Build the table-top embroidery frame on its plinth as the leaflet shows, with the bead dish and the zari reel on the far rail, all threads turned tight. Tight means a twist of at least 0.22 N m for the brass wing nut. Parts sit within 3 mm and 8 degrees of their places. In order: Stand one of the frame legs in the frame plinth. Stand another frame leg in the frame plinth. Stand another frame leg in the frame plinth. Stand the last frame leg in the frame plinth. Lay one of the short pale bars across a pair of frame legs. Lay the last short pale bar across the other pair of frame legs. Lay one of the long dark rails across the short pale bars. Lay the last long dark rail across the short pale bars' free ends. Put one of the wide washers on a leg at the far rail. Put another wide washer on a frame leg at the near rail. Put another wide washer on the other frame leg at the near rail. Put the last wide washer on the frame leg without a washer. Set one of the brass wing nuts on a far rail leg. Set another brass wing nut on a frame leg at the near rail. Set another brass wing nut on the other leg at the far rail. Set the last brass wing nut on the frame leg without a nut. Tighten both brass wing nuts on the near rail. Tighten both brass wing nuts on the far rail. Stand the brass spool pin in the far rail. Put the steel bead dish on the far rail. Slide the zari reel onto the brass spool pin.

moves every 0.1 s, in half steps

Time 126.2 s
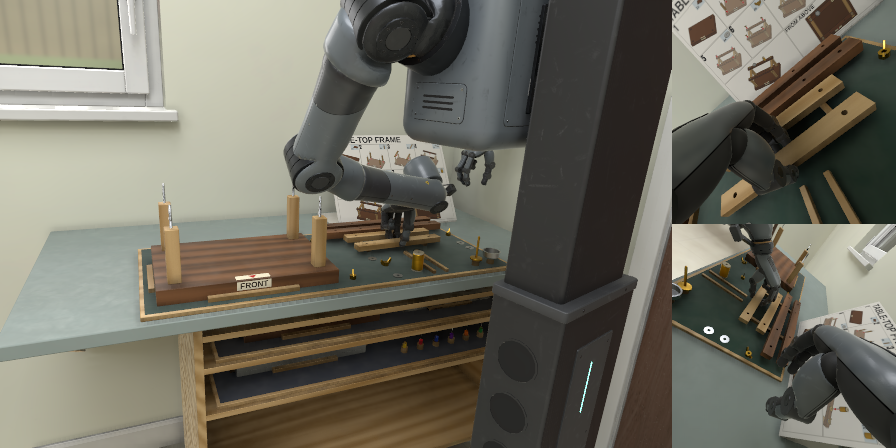C517 R607567593499600500403499474044t517516624i526577625m506577624r487540567e655475531 L546597541500600500538500408022t517473623i525434624m506435625r487460563e491535453

Lr500500497
Lm500515494r500500497
Lt503474491i499513496m500514494r500500497
L500492500t503476492i499512496m500513494
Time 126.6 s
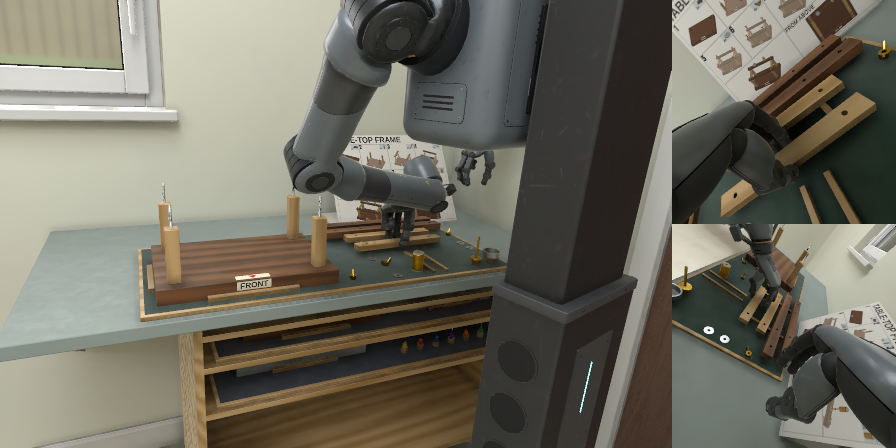C517 R607567593499600500403499474044t517516624i526577625m506577624r487540567e655475531 L546597541500600500538500408022t517473623i525434625m506435625r487460559e491535453

L500470500t502478493i499511496m500512495r500499498e489490505
L497442499500502500500e479484507
L490414496500506500500i499511497e465480504
L478398490500510500500r500499499e451476497
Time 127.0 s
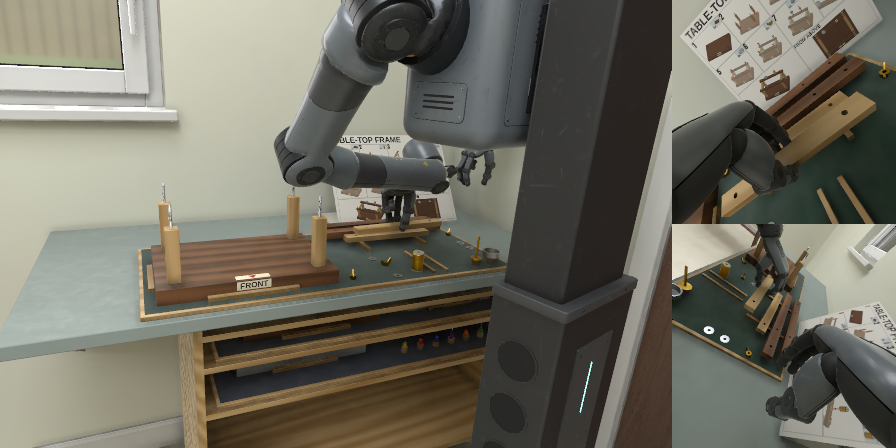C517 R607567593499600500403499474044t517516624i526577625m506577624r487540567e655475531 L544583540501600501535500406022t517473623i525434625m506435625r487459558e487532454

L457390481500518500500e432468488
L438392472498526501500e417462472
L421400466498530501500e406456457
L409412460498532501500e403448441
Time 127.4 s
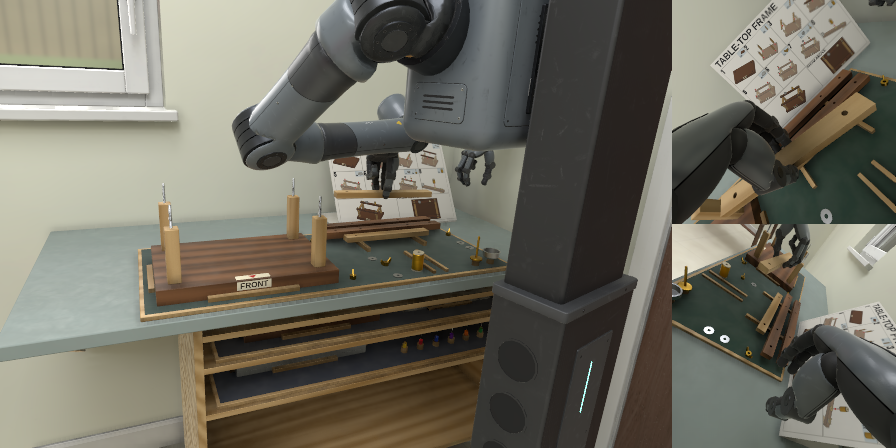C517 R607567593499600500403499474044t517516624i526577625m506577624r487540567e655475531 L530561534500600501517501401022t517473623i525434625m506435625r487458557e470524449

L403424456497534499500e405440425
L397434452497536499500e410432410
L392442450500538500500
L389450449500538500500
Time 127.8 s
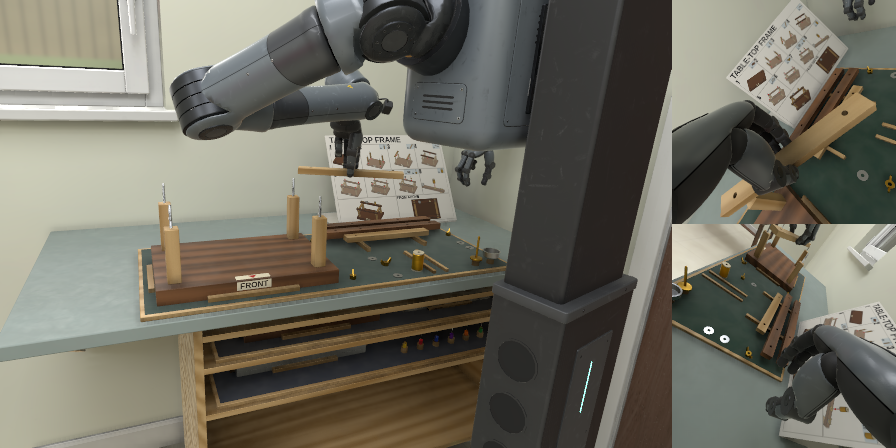C517 R607567593499600500403499474044t517516624i526577625m506577624r487540567e655475531 L508547524500600501490501401022t517473623i525434625m506435625r487458557e452510430

L387456448498538501500
L384462447498538501500
L384468447497538499500
L382472446497538499500
